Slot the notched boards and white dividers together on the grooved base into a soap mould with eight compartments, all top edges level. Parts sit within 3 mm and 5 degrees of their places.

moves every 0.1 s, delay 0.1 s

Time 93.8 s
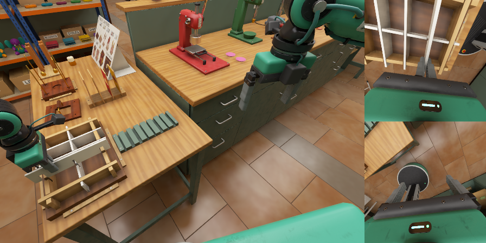C547 R555570329500600500597500524110e642529299 L404619307502600500558499419005e345563235

L500504499e501499502
L501505499e502499504
L501506499
L500504500
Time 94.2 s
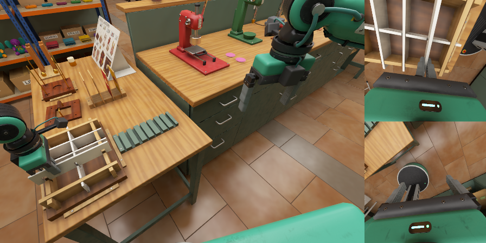C547 R555571329500600500597500524110e642530299 L404623307501600500558499419005e345564235

L500504499
L500505499
L500505499
L500505499
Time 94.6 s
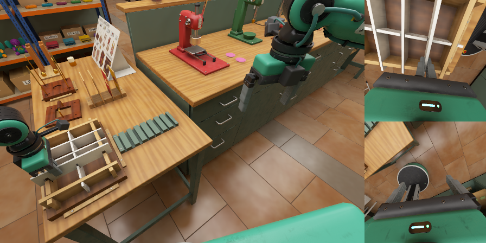C547 R555571329500600500597500524110e642530299 L404625307502600500558499419005e345564235

L501505499
L501505499
L500504499
L500505499
